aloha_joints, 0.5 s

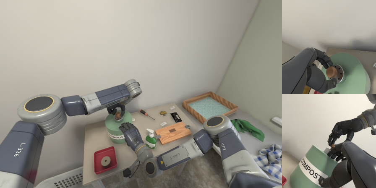R joints 24 69 -132 97 -49 -69 129, 511 32 116, 72 38 -59, 52 28 81, 62, tips 15 8 125, 21 85 125, 4 86 125, -12 86 122, -27 88 109. L joints 0 94 -100 57 65 -100 113, 601 58 191, 0 0 -100, -52 -85 0, 34, tips 15 -22 124, 24 -71 125, 6 -72 125, -10 -40 65, -21 -39 58. Torso joints 508. Base. Camera 119 -12 663, 81 -11 -58, -14 -99 0
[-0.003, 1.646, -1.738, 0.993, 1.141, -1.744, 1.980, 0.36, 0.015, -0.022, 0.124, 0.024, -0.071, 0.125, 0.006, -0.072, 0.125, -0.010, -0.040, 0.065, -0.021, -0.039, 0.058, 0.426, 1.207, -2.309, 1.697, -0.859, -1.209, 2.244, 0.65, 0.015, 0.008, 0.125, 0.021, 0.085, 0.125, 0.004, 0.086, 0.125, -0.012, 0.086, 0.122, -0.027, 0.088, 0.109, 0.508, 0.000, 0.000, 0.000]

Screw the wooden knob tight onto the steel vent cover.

[-0.210, 1.597, -1.715, 0.563, 1.200, -1.934, 2.207, 0.35, 0.015, -0.022, 0.124, 0.024, -0.071, 0.125, 0.006, -0.071, 0.125, -0.010, -0.040, 0.065, -0.021, -0.039, 0.060, 0.424, 1.203, -2.313, 1.686, -0.837, -1.188, 2.248, 0.49, 0.015, 0.008, 0.125, 0.021, 0.078, 0.126, 0.004, 0.070, 0.123, -0.012, 0.086, 0.122, -0.027, 0.087, 0.109, 0.509, 0.000, 0.000, 0.000]
